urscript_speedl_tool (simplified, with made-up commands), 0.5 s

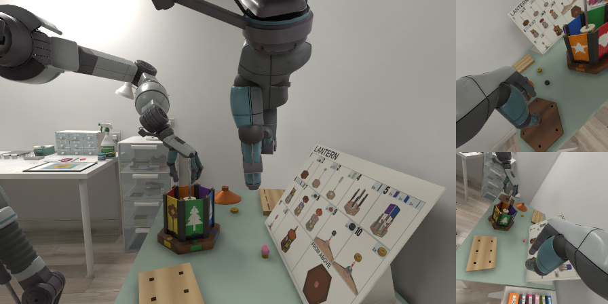R 38 87 328, 1 100 0, 19 0 98, 3, tips 22 41 153, 24 75 155, 9 54 93. L -163 273 913, 3 100 4, -99 2 17, 44, tips 22 -26 153, 33 -90 155, 9 -90 155. Base. Camera 371, 0 18 98, 100 -2 0

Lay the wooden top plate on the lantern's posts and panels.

right: speedl(in_tool([0.000, 0.000, 0.000, 0.00, 0.00, 0.00]), a=5)
right: rq_move(247)
right: set_thumb([0.000, 0.000, 0.000])
right: set_index([0.000, 0.000, 0.000])
right: set_middle([0.000, 0.000, 0.000])
left: speedl(in_tool([-0.053, 0.012, 0.052, -0.03, 0.08, 0.03]), a=5)
left: rq_move(160)
left: set_thumb([0.000, 0.000, 0.000])
left: set_index([0.000, 0.000, 0.000])
left: set_middle([0.000, 0.000, 0.000])
set_base([0.000, 0.000, 0.000])
